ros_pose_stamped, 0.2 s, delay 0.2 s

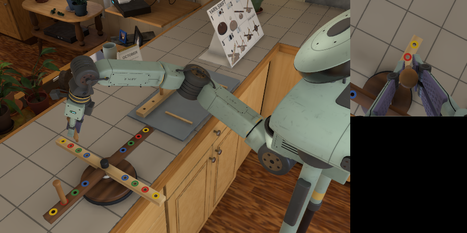R 780 380 155, 31 21 -93, 56 -83 0, 14. Base. Camera -13 738 869, 52 -56 -64, -75 -66 -3
pose: {position: {x: 0.7804, y: 0.3799, z: 0.1548}, orientation: {x: -0.938, y: -0.290, z: -0.180, w: 0.055}}
gripper: {position: 0.0145}
base: {forward: 0.0000, left: 0.0000, turn_left: 0.000}

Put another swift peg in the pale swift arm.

pose: {position: {x: 0.7841, y: 0.3845, z: 0.1499}, orientation: {x: -0.938, y: -0.290, z: -0.181, w: 0.056}}
gripper: {position: 0.0005}
